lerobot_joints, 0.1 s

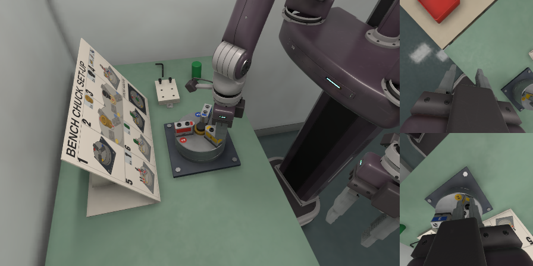R joints -30 33 34 85 1 28 -118, 409 16 129, -1 1 -100, 54 84 0, 16. L joints 30 2 33 128 -13 -2 13, 336 349 229, 31 17 -94, 49 -87 1, 48. Torso joints 813. Base. Camera 633 372 624, -26 -58 -77, -93 37 4
{"right_j1.pos": -29.9, "right_j2.pos": 33.3, "right_j3.pos": 34.5, "right_j4.pos": 84.5, "right_j5.pos": 1.3, "right_j6.pos": 27.9, "right_j7.pos": -118.3, "right_grip.pos": 17, "left_j1.pos": 30.3, "left_j2.pos": 1.5, "left_j3.pos": 32.8, "left_j4.pos": 127.5, "left_j5.pos": -13.4, "left_j6.pos": -2.4, "left_j7.pos": 12.7, "left_grip.pos": 51, "t1.pos": 812.7, "forward.pos": 0.0, "left.pos": 0.0, "turn_left.pos": 0.0}

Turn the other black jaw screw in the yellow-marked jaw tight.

{"right_j1.pos": -29.8, "right_j2.pos": 34.4, "right_j3.pos": 33.7, "right_j4.pos": 83.6, "right_j5.pos": 1.8, "right_j6.pos": 28.7, "right_j7.pos": -88.3, "right_grip.pos": 0, "left_j1.pos": 30.2, "left_j2.pos": 1.4, "left_j3.pos": 32.9, "left_j4.pos": 127.5, "left_j5.pos": -13.3, "left_j6.pos": -2.3, "left_j7.pos": 12.7, "left_grip.pos": 51, "t1.pos": 812.7, "forward.pos": 0.0, "left.pos": 0.0, "turn_left.pos": 0.0}
